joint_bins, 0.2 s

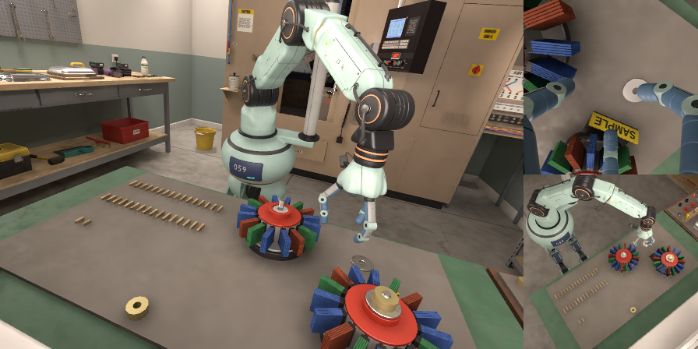R joints -41 44 71 -7 59 -44, 446 403 900, -1 -1 -100, 3 100 -1, 73, tips 0 -52 147, 36 20 143, -36 20 143. Torso joints 253. Base. Camera 971 350 1208, -88 -26 -40, -33 94 11

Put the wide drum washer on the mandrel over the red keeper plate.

122 146 109 127 129 135 112 128 133 126 127 128 127 129 128 127 128 128 128 128
